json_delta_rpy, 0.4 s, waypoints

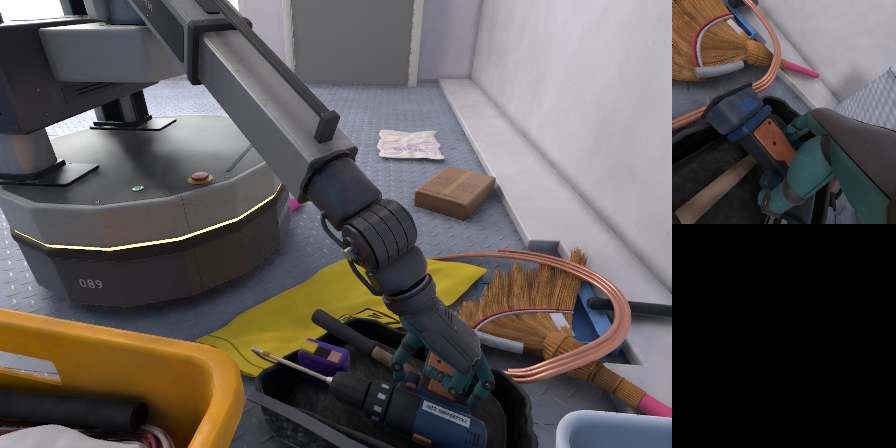R 623 -474 103, -12 -15 -98, 98 -18 -10, 81, tips 15 -1 122, 24 92 122, 6 97 123, -9 31 78, -18 32 70. Camera 535 -839 559, -11 86 -50, 99 12 -1

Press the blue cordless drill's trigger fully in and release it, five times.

{"arm": {"grip": 0.64, "thumb": {"thumb_x": 0.0, "thumb_y": 1.0, "thumb_z": 0.0}, "index": {"index_x": -0.8, "index_y": -7.8, "index_z": 1.5}, "middle": {"middle_x": 0.0, "middle_y": -17.0, "middle_z": 0.0}, "ring": {"ring_x": 0.0, "ring_y": 0.3, "ring_z": -1.1}, "little": {"little_x": 0.3, "little_y": 0.4, "little_z": 1.0}}}
